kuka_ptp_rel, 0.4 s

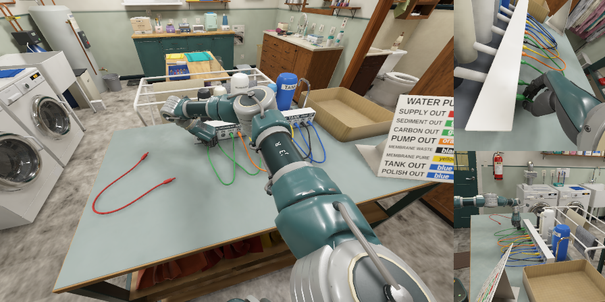R joints 95 30 -115 58 -97 104 -23, 625 -318 893, 12 -10 -99, -63 -78 0, 6, tips 15 35 124, 24 56 126, 7 56 126, -10 41 66, -22 40 59. Torso joints 649. Base. Head -36 43. Camera 122 -52 1375, 59 -43 -68, -59 -81 0

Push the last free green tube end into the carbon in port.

PTP_REL {A1 -0.05, A2 -0.09, A3 -0.01, A4 -0.17, A5 0.00, A6 -0.02, A7 -0.09}
GRIP(0.0)
SET_thumb({thumb_x 0.1, thumb_y 4.2, thumb_z 0.2})
SET_index({index_x 0.3, index_y 0.4, index_z -0.5})
SET_middle({middle_x 0.1, middle_y -5.9, middle_z -0.5})
